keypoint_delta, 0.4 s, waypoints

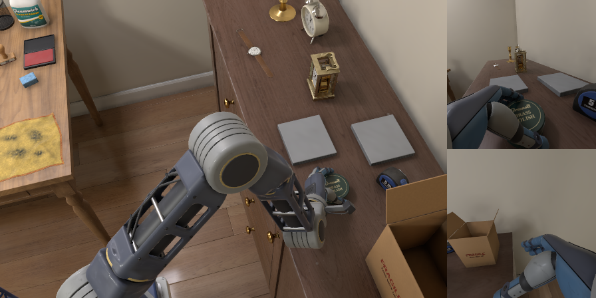R 152 716 25, 12 67 73, 96 9 -25, 81, tips 13 -10 103, 18 89 104, 3 90 105, -11 90 102. L 220 964 511, 68 67 29, 31 10 -94, 72, tips 14 5 105, 18 -80 106, 3 -80 105, -11 -77 102. Camera 987, -5 84 55, 100 6 0

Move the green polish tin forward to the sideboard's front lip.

L495480494495498514505501486t498487502i499509501m501506500r500504500
